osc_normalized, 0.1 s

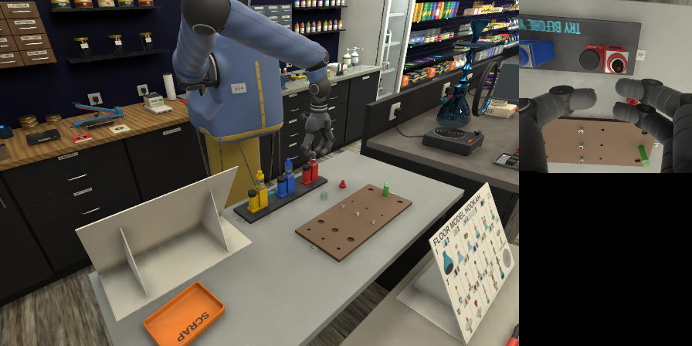R 544 101 146, 1 0 -100, -22 98 0, 19, tips 0 -22 158, 15 20 160, -15 20 160. Base. Camera 1379 -538 640, -80 37 -48, 44 89 -5

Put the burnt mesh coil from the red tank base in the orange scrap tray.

[-0.034, 0.008, -0.017, 0.000, 0.000, 0.000, 0.74, 0.000, 0.000, 0.000, 0.000, 0.000, 0.000, 0.000, 0.000, 0.000, 0.000, 0.000, 0.000]
